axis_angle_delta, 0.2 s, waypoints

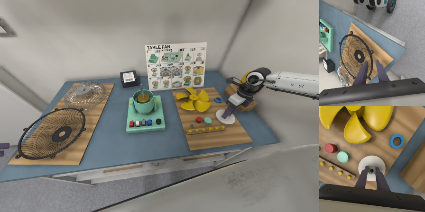R 385 -492 31, 0 0 -100, 24 -97 0, 27. L 446 549 99, 27 -47 -84, -41 73 -54, 29. Base. Head -15 50. Camera 144 -21 535, 62 -17 -76, -27 -96 0

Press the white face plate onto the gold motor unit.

right position: 0.0 0.0 0.0; gripper: 1.6
base: 0.0 0.0 0.0
head: 0.1 0.0
